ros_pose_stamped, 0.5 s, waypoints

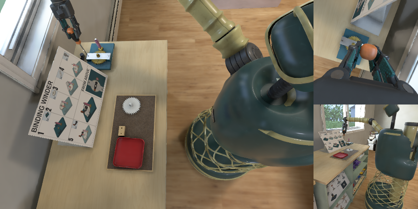R 894 -406 971, -3 33 -94, 100 5 -1, 31. Base. Camera 395 269 1668, 8 -37 -93, -100 -2 -8
pose: {position: {x: 0.8941, y: -0.4056, z: 0.9707}, orientation: {x: -0.679, y: -0.714, z: -0.112, w: 0.128}}
gripper: {position: 0.0311}
base: {forward: 0.0000, left: 0.0000, turn_left: 0.000}

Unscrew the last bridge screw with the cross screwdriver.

pose: {position: {x: 0.8855, y: -0.4032, z: 0.9714}, orientation: {x: -0.931, y: -0.323, z: -0.161, w: 0.062}}
gripper: {position: 0.0002}
